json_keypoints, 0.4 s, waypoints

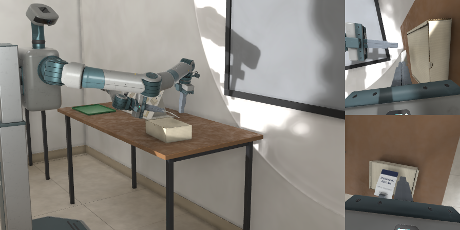R 761 -202 157, 0 21 -98, 0 -98 -21, 0. L 675 -133 156, 96 0 -27, -27 0 -96, 0. Base. Camera -481 -2268 652, 49 85 -21, 87 -50 0
{"right": {"points": [761.8, -227.3, 274.3, 761.5, -192.2, 159.1, 761.5, -211.7, 154.9]}, "left": {"points": [559.4, -132.3, 187.7, 672.4, -132.7, 146.0, 677.7, -132.7, 165.3]}, "base": [0.0, 0.0, 0.000]}

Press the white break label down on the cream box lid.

{"right": {"points": [761.2, -193.6, 254.1, 761.0, -158.5, 138.9, 761.1, -178.1, 134.7]}, "left": {"points": [556.5, -128.8, 158.1, 669.5, -129.1, 116.5, 674.8, -129.1, 135.7]}}
